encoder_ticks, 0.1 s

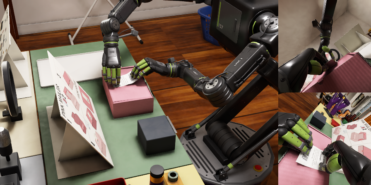R joints 94 26 -108 68 128 -46 -46, 583 -60 92, 1 3 -100, 30 95 3, 30, tips 15 24 124, 21 69 126, 4 69 125, -13 70 122, -27 72 109. L joints 60 15 -105 105 -43 -89 98, 505 -51 98, 87 -11 -48, -46 14 -88, 0, tips 14 -42 124, 21 -55 125, 3 -53 125, -12 -50 121, -28 -50 110. Torso joints 296. Base. Camera 1009 1238 984, -31 -76 -58, -93 38 0
3120,2342,820,2823,3501,1527,1521,30,15,24,124,21,69,126,4,69,125,-13,70,122,-27,72,109,2734,2222,855,3241,1555,1034,3168,0,14,-42,124,21,-55,125,3,-53,125,-12,-50,121,-28,-50,110,296,0,0,2048

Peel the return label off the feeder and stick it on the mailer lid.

3113,2343,821,2821,3502,1529,1515,30,15,24,124,21,69,126,5,69,125,-13,70,122,-27,73,109,2739,2225,868,3249,1585,1044,3158,1,14,-39,125,21,-58,125,3,-56,125,-12,-54,121,-28,-54,109,296,0,0,2048
